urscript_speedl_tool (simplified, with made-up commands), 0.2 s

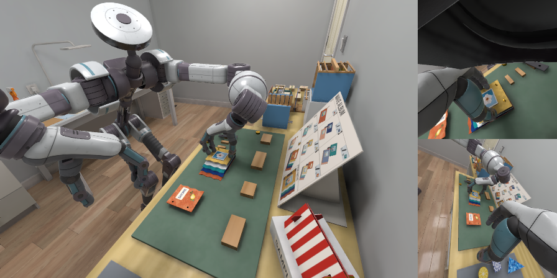R -227 283 282, -1 100 0, 84 1 55, 77, tips 21 9 153, 30 107 155, 6 107 154. L 16 449 614, 0 100 0, 87 0 -49, 64, tips 22 -16 153, 30 -94 154, 5 -106 155. Camera 506, -4 53 85, 100 7 0

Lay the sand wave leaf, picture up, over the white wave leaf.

right: speedl(in_tool([0.000, 0.000, 0.000, 0.00, 0.00, 0.00]), a=5)
right: rq_move(89)
right: set_thumb([0.000, 0.000, 0.000])
right: set_index([0.000, 0.000, 0.000])
right: set_middle([0.000, 0.000, 0.000])
left: speedl(in_tool([-0.004, 0.001, 0.011, 0.00, 0.00, 0.00]), a=5)
left: rq_move(150)
left: set_thumb([0.000, 0.000, 0.000])
left: set_index([0.000, 0.000, 0.000])
left: set_middle([0.000, 0.000, 0.000])
